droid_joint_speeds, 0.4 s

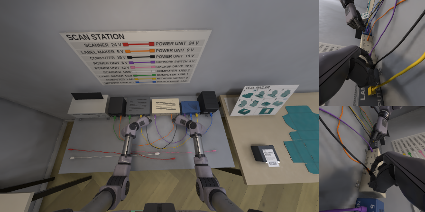R joints -1 1 86 52 -53 -111, 487 -153 70, 59 4 -80, 15 98 16, 0, tips 14 43 109, 22 63 109, 5 45 62, -12 43 56, -28 41 50. L joints 0 -5 78 52 -44 -119, 491 115 41, 64 -2 -77, -18 97 -17, 0, tips 15 -41 108, 22 -62 110, 5 -46 62, -12 -44 55, -28 -41 51. Torso joints 604. Base. Head 0 66. Camera 219 0 934, 41 0 -91, 0 -100 0

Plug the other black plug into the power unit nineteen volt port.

[0.19, 0.07, -0.41, 0.25, 0.04, -0.27, 1.00, 0.000, 0.000, 0.000, 0.000, 0.000, 0.000, 0.000, 0.000, 0.000, 0.000, 0.000, 0.000, 0.000, 0.000, 0.000, 0.10, 0.02, -0.16, 0.07, 0.03, -0.08, 1.00, -0.003, 0.002, 0.002, 0.000, -0.005, 0.002, 0.000, 0.000, 0.000, 0.000, 0.002, 0.000, 0.000, 0.000, 0.000, 0.000, 0.000, 0.000, 0.000, 0.00, 0.00]
